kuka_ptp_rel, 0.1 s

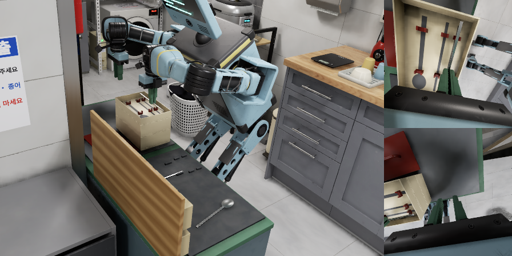R joints 132 52 -79 119 104 -103 -110, 433 -225 206, 0 0 -100, 0 -100 0, 24. L joints 138 15 -91 112 105 -87 6, 390 3 170, 0 0 -100, -100 0 0, 3. Torso joints 324. Base. Camera 1186 1276 903, -54 -68 -49, -80 59 8

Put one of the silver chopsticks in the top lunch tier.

L: PTP_REL {A1 -0.19, A2 0.17, A3 -0.14, A4 0.28, A5 -0.25, A6 0.13, A7 0.08}
L: GRIP(0.0)
